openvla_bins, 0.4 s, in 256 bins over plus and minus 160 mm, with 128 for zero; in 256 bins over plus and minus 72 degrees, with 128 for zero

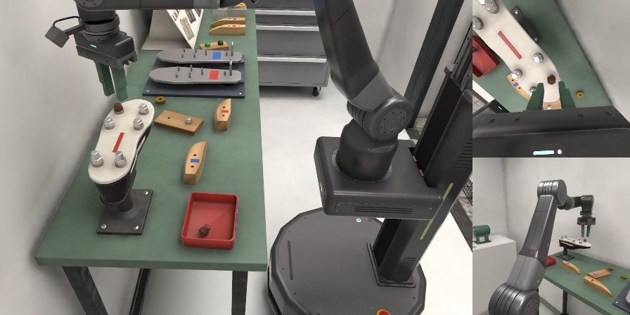R -247 -135 758, -1 76 65, -85 -35 39, 27. Base. Camera 595, 2 -76 -65

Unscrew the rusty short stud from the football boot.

128 129 129 128 128 128 62 128 128 128
